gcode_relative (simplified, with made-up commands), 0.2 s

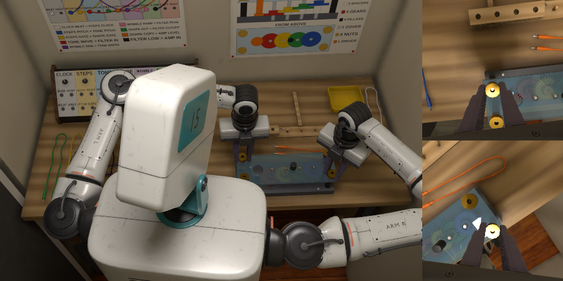R 368 -358 95, 0 0 -100, -58 -82 0, 25. L 394 -101 95, 0 0 -100, 19 -98 0, 25. Base. Camera -299 -128 1178, 56 10 -82, 13 -99 -3

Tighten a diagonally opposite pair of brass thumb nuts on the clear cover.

T1 G91 G1 X0.0 Y0.0 Z0.0 A-0.2 B0.1 C-23.9 S0.0
T2 G91 G1 X0.2 Y-0.4 Z-0.1 A-0.1 B-0.2 C-24.0 S0.0
